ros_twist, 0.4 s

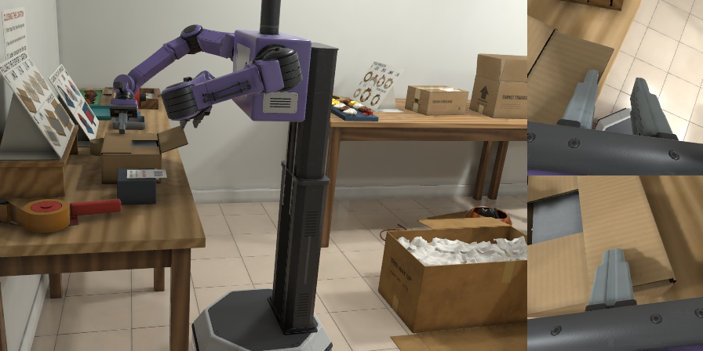R 501 -225 123, 7 79 -60, 100 -9 0, 0. L 270 -190 153, 17 -62 -76, -97 -25 -1, 38. Base. Camera 486 1670 589, -25 -92 -31, -97 24 6

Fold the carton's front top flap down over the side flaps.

right_twist: {linear: {x: 0.000, y: 0.000, z: 0.000}, angular: {x: 0.00, y: 0.00, z: 0.00}}
right_gripper: {position: 0.000}
left_twist: {linear: {x: 0.000, y: -0.001, z: -0.001}, angular: {x: 0.00, y: 0.02, z: 0.00}}
left_gripper: {position: 0.031}
cmd_vel: {linear: {x: 0.000, y: 0.000}, angular: {z: 0.000}}
